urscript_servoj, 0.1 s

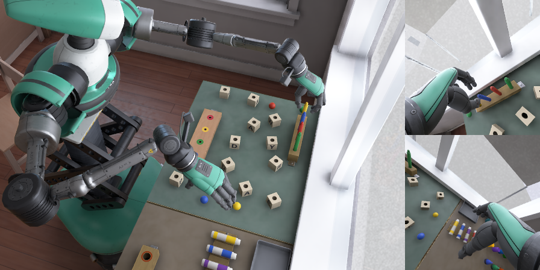R joints 110 68 -81 111 72 -76 44, 562 -266 236, 0 -1 -100, 100 0 0, 96, tips 15 -12 123, 21 106 124, 4 106 125, -13 107 122, -28 104 102. L joints 88 21 -50 53 44 -72 22, 761 190 163, 0 0 -100, -100 1 0, 29, tips 15 -25 124, 24 -69 125, 6 -69 125, -10 -40 66, -21 -39 59. Torso joints 165. Base. Camera 708 -805 1157, -19 60 -78, 95 31 1
servoj([1.9167, 1.1931, -1.4208, 1.9458, 1.2588, -1.3278, 0.7715]) # right
rq_move(0) # right
set_thumb([0.015, -0.012, 0.123]) # right
set_index([0.021, 0.106, 0.124]) # right
set_middle([0.004, 0.106, 0.125]) # right
set_ring([-0.013, 0.107, 0.122]) # right
set_little([-0.028, 0.104, 0.102]) # right
servoj([1.5392, 0.3604, -0.8804, 0.9184, 0.7623, -1.2589, 0.3821]) # left
rq_move(177) # left
set_thumb([0.015, -0.025, 0.124]) # left
set_index([0.024, -0.069, 0.125]) # left
set_middle([0.006, -0.069, 0.125]) # left
set_ring([-0.010, -0.040, 0.066]) # left
set_little([-0.021, -0.039, 0.059]) # left
set_torso([0.165])
set_base([0.000, 0.000, 0.0000])

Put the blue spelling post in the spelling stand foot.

servoj([1.5313, 0.3604, -0.8806, 0.9128, 0.7605, -1.2468, 0.3792]) # left
rq_move(178) # left
set_thumb([0.015, -0.024, 0.124]) # left
set_ring([-0.010, -0.041, 0.066]) # left
set_base([0.000, 0.000, 0.0003])
